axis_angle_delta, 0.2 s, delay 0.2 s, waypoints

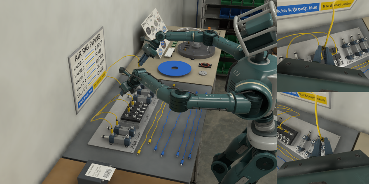R 701 -280 190, 51 39 -76, 61 -80 0, 12. L 694 73 181, 55 -32 -77, -49 -87 0, 12. Base. Camera 146 1530 1129, 26 -81 -52, -96 -29 -2

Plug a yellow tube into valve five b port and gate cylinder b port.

right position: -1.4 6.6 -2.7; rotation: 0.00 0.00 1.00 4.0; gripper: 0.0
left position: -2.1 -8.8 -2.4; rotation: -0.02 -0.02 1.00 3.3; gripper: 0.0
base: -0.1 0.0 0.0
